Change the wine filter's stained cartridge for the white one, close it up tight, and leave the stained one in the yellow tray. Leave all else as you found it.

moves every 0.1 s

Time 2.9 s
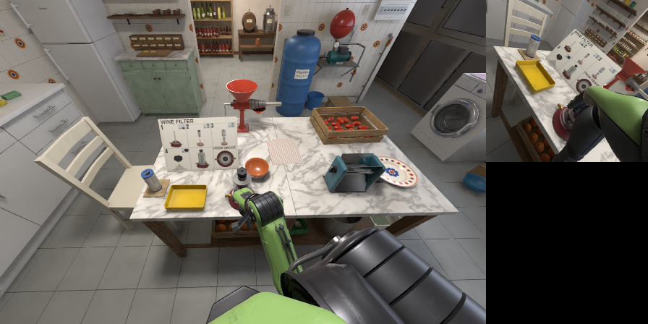C547 R497643321500600500455500590096t515488623i521606624m504606625r487607622e537638249

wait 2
Ri501500500r500489501
Ri502500500m501500500r500458494
Rm502500500r502436467
Rm502500500r503448447
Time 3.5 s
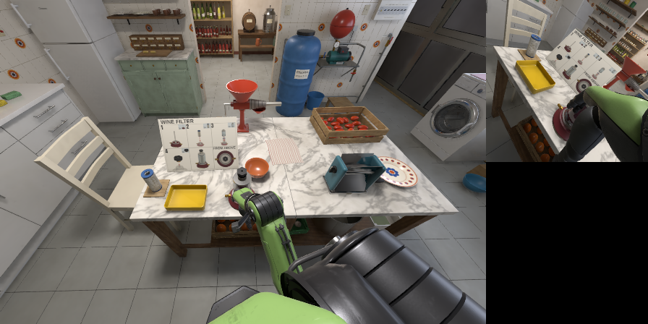C547 R497643321500600500455500590096t515488623i523605624m505606625r488565615e537638249

Ri501500500r502476456
Rr501496478
Rr500499493
Rr500500495
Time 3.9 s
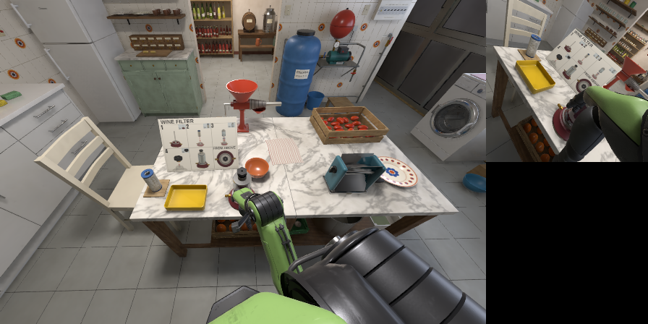C547 R497643321500600500455500590096t515488623i524605624m506606625r490540570e537638249

B496500506
B487500520
B474499539
R500499497 B464498554
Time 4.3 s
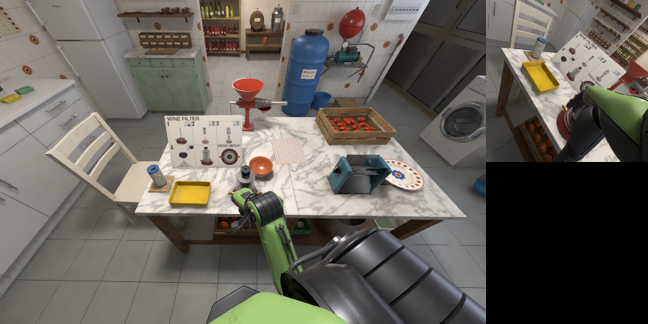C548 R497643320500600500455500590096t515488623i524605624m506606625r490540566e537638247

B459498561
B459498560
R500500501 B464498552
B474499538
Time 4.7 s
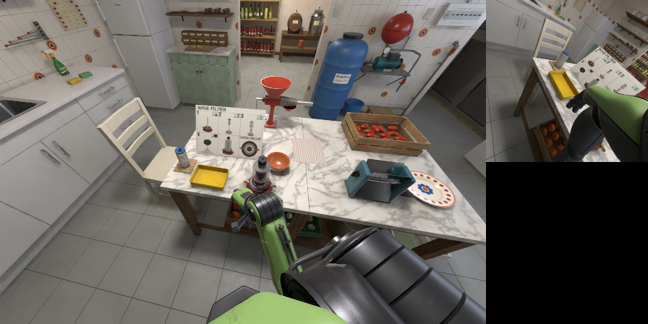C547 R497643321500600500455500589096t515488623i524605624m506606625r490540566e537638250

B488500518
R499501502
R500501503
hold
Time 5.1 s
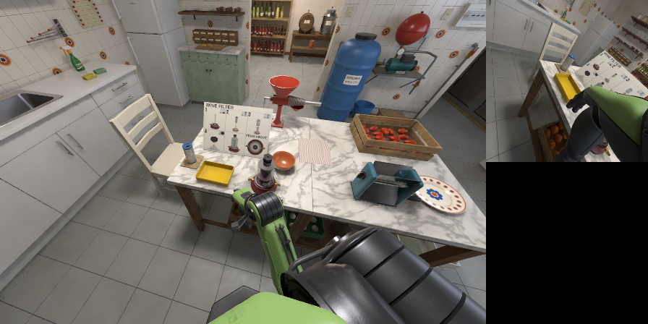C548 R497643321500600500455500590096t515488623i524605624m506606625r490540566e537638248

hold
R500499498
hold
hold
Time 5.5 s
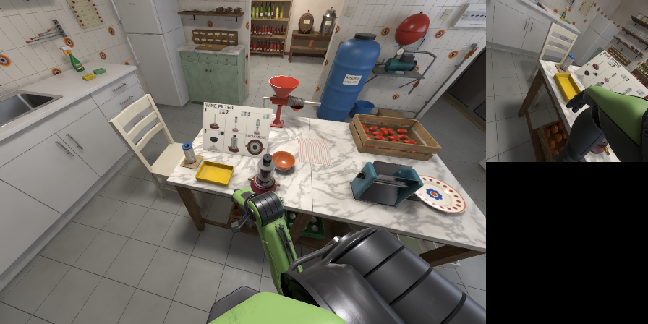C547 R497642321500600500455500590096t515488623i524605624m506606625r490540566e537638249

hold
hold
hold
R501499505499506502500t500506501i500490501m500493500
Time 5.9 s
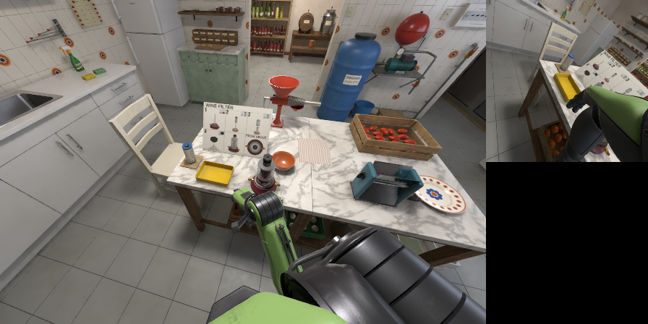C547 R497643321500600500455500590096t515488623i524605624m506606625r490540566e537638249

R501499511497512505500t500512501i500485501m500488500
R502499514497515507500t500511501i500486500m500488500
R503498514497516507500t500513500i500489500m500488500
R504497514497517507500t500512500i500495500m500488500
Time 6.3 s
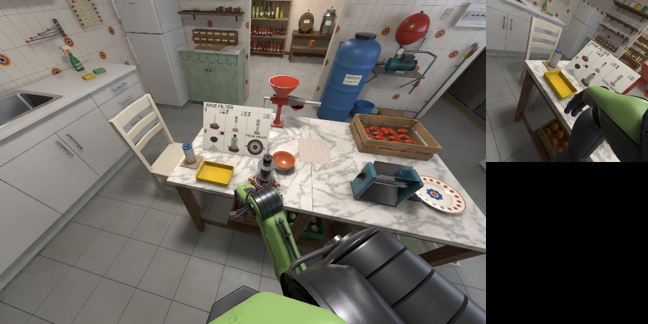C547 R498642326491600497474501597075t515501624i524589625m506593625r490540566e540638254

R504497514498517508500t500506500i500494500m500489500
R504497514498517508500t500506500i500496500m500495500
R504496513498516508500t500504500i500498500
R505495513499516508500t501515499i500494500m500495499r500500498
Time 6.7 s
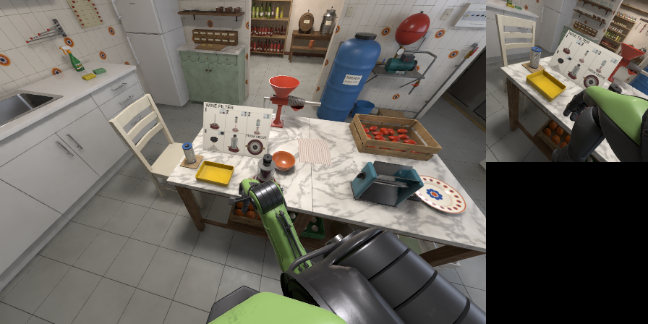C547 R499640332478598497498503600059t515510624i524583625m506584625r490540566e543638260

R506494514500516508500t500502500i500498500m500498500r500500499
R506494514500516509500i500499500m500499500
R506494514500517509500i500502500r500500501
R507493515500517509500m500501500
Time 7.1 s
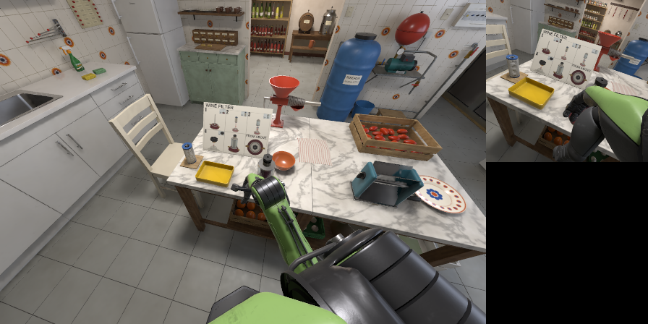C547 R501638338466594503522505597054t515513624i524581625m506581625r490540565e547637265

R508492516501516509500
R509491517501516508500
R510490517501516508500
R511489519502516508500
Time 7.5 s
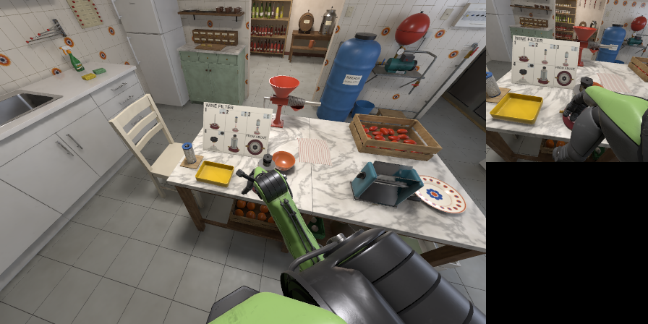C547 R504634345456589514544508590055t515512624i524582625m506582625r490540566e551635270

R512488520503516508500
R514486523503516508500
R517483526503517507500
R522480531503517504500
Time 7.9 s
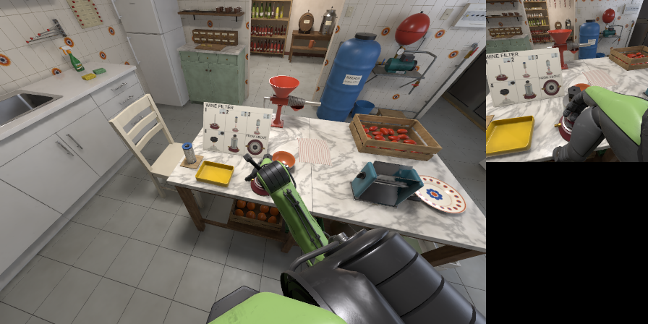C547 R509628355451583528563511577055t515512624i524582625m506582625r490540566e556632279

R526477536503517501500
R530475539501515497500
R533476540499512492500
R532482537495507488500
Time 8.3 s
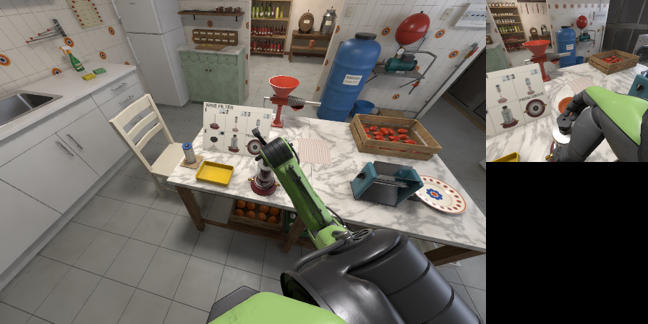C547 R521618372462584539578507562055t515512624i524582625m506582625r490540566e560623295

R528490532492502487500
R520500525492497488500
R512507517493495491500
R506507508496496495500
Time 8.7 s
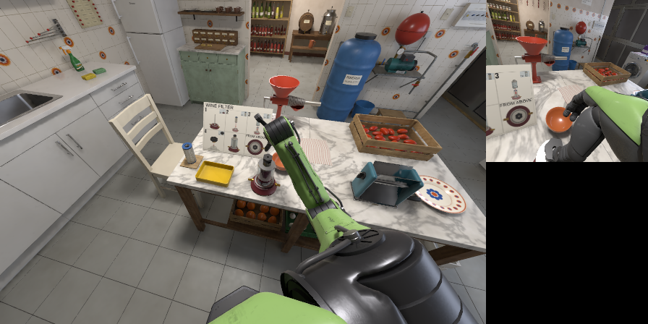C547 R530618382476593529578501562055t515512624i524582625m506582625r490540566e558617305

R502502502499498498500
hold
hold
R498508500500498500500t500503500i500497500m500497500
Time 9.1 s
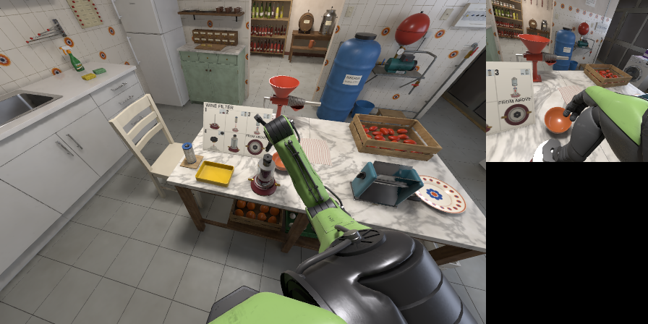C547 R531618383477593527577500564055t515512624i524582625m506582625r490540566e558617305

R496516500500497500500t500507500r500500499
R494522499500496500500t500503500r501500500
R493523499500495500500t500508499i500496499m500496499r500500499
R494521500501495500500t500498500i500499500m500499500r500500501
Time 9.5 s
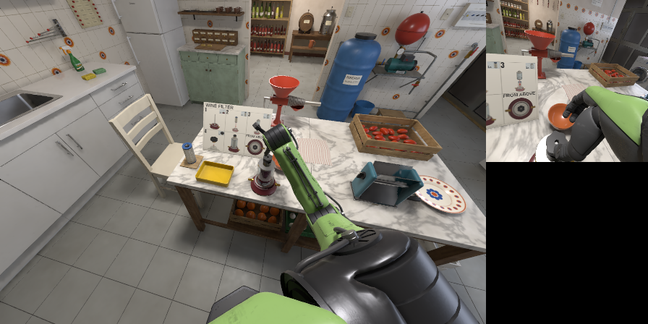C547 R529626383476594526573500568047t515517624i524578625m506579625r490540566e559620301

R495518500501496500500t500498500
R496516500500497500500m500502501
R497514501500497500500i500501500
R498513501500498500500
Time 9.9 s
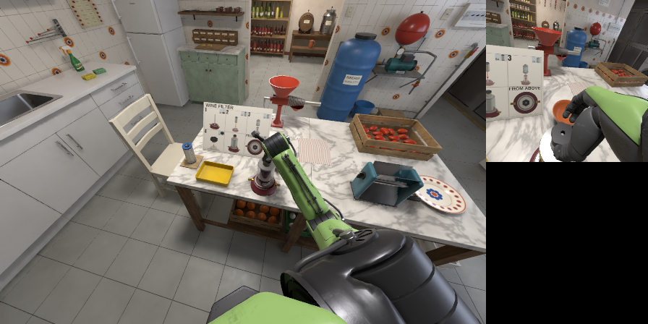C547 R527633383474593525569500572048t515515624i524578625m506579626r490540567e559622297

R499511501500498500500
R499506500
hold
R500500500
